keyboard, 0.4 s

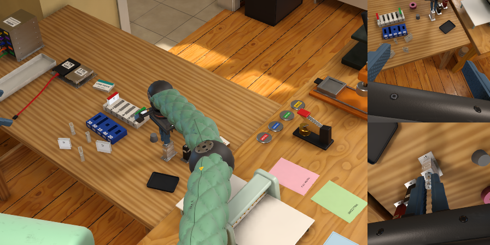R -140 1499 1534, 0 100 0, -57 0 82, 9. L -575 1135 1315, 67 64 39, 38 15 -91, 110. Camera 1571, -3 68 73, 100 5 0

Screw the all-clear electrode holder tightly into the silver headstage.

R> e46 x2
